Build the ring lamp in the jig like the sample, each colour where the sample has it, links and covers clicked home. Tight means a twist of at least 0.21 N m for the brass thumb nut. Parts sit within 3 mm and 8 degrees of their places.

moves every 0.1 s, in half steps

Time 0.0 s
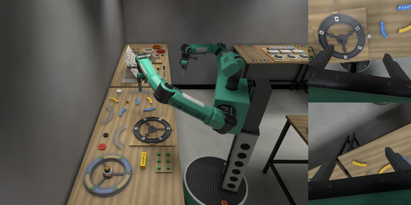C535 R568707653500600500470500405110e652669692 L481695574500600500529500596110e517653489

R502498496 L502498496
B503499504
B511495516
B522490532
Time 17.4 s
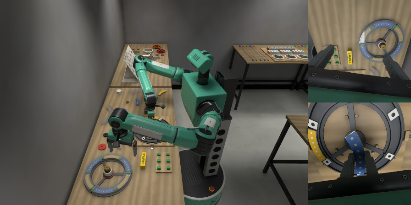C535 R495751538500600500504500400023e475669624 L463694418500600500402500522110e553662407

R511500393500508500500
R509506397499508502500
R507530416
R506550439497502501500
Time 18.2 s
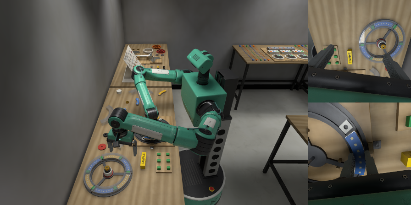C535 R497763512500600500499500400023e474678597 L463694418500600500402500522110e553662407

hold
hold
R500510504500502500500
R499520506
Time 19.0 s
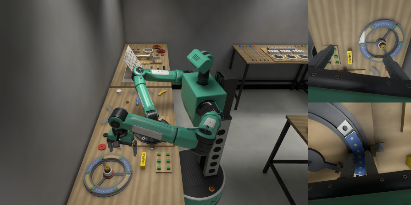C535 R497768512500600500498500400023e474680596 L463694418500600500402500522110e553662407

R501506503
hold
hold
hold
R501498503
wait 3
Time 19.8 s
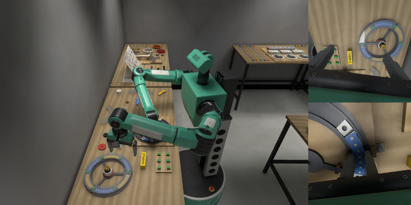C535 R497769512500600500498500400023e474680596 L463695418500600500402500522110e553662407

R502498501500500500516
hold
hold
hold
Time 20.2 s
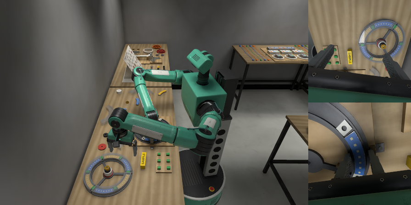C535 R497769512500600500498500400039e474680596 L463694418500600500402500522110e553662407

R501488503
R502462505
R502436516500502500500
R500422539500508500500
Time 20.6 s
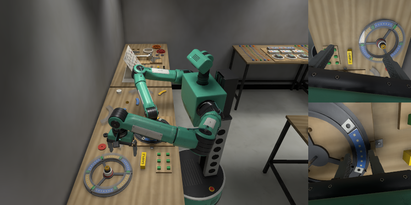C535 R497760514500600500497500400039e474676598 L463694418500600500402500522110e553662407

R497432569500514500500
R497458595500522500500
R498484611500530500500e502476604
R498496617500538500500e508478609
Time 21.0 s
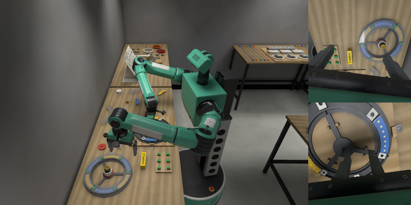C535 R496753534499600500480499402039e475669617 L463694418500600500402500522110e553662407

R498500617500544500500
R498500617500550500500
R498498617501552498500
R496498617503552499500e533494616
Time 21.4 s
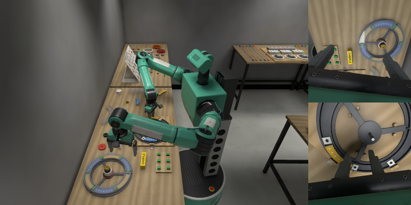C535 R495753558500600499447499415039e479667641 L463694418500600500402500522110e553662407

R498500617503552499500e542496616
R498500616502552501500e550504619
R498498617500552500500e561514622
R496498617500552500500e571518624
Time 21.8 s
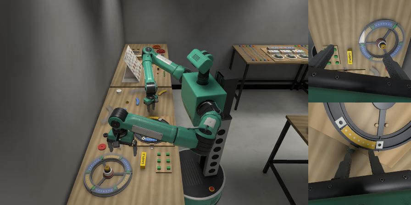C535 R495753581500600499419499441039e490667666 L463694418500600500402500522110e553662407

R498498617500552500500e583528623
R497500615502552501500e590534617
R497500615503552499500e599546612
R497498615503552499500e607568608
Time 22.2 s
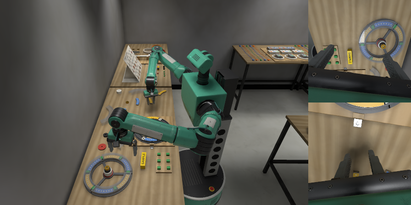C535 R495753605500600499403500475039e510675692 L463694418500600500402500522110e553662407

R497498615502550501500
R499500618502552501500
R507498617502552501500
R516498615503552499500
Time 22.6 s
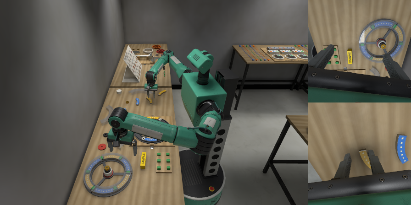C535 R496753629500600499401500512039e538692710 L463694418500600500402500522110e553662407

R524498612503550499500
R534498610502552501500
R544498607502550501500e639596508
R552498604503548499500e637576498
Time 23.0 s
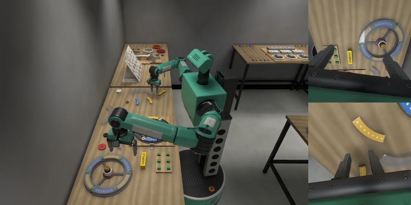C535 R504753651500600499412500547039e568711715 L463694418500600500402500522110e553662407

R554500603503544499500e635544488
R557498602503536499500e634502486
R557504598503528499500e629480481
R556518591503520499500e613482474
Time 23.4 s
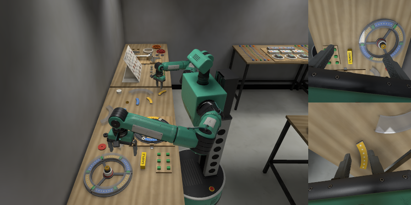C535 R516754671500600499426500567039e596716711 L463694418500600500402500522110e553662407

R544532573502512501500
R525542542
R510538516
R501522503
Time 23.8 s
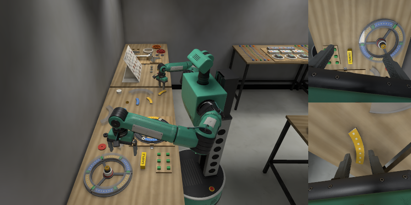C535 R520762679500600500428500569039e609715706 L463694418500600500402500522110e553662407

hold
hold
hold
R504518500e501506498
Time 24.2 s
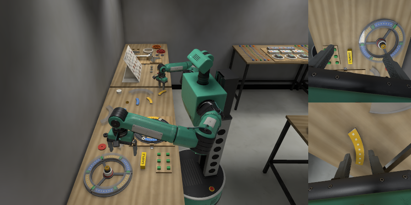C535 R520763679500600500428500569039e609714706 L463694418500600500402500522110e553662407

R504536500
R504544502502502501500
R505538502
R504528500
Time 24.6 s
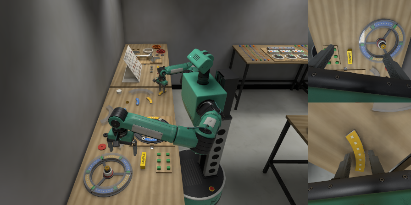C535 R521771679500600501429499570039e610714706 L463694418500600500402500522110e553662407

R504520500e498502499
R502510501e498506499
hold
hold
hold
